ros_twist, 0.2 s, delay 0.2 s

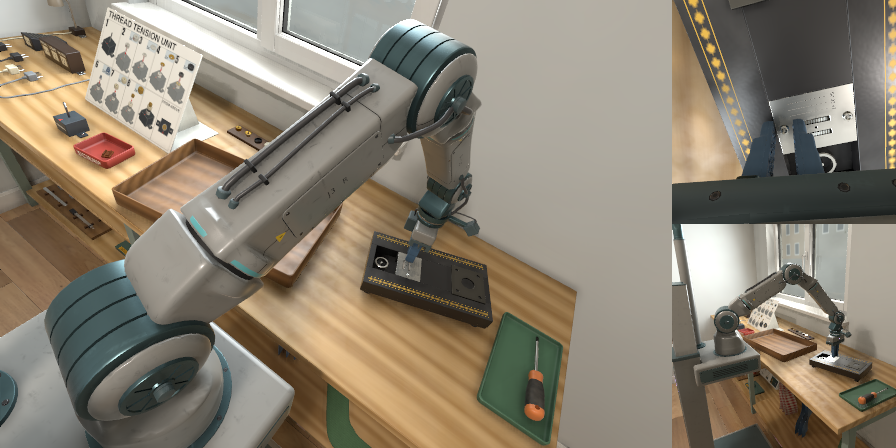R 626 -138 64, 0 0 -100, -98 -21 0, 16. Base. Camera 3 -196 662, 66 29 -69, 55 -81 18

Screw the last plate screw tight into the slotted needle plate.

twist: {linear: {x: 0.000, y: 0.000, z: 0.000}, angular: {x: 0.00, y: 0.00, z: 1.43}}
gripper: {position: 0.016}
cmd_vel: {linear: {x: 0.000, y: 0.000}, angular: {z: 0.00}}
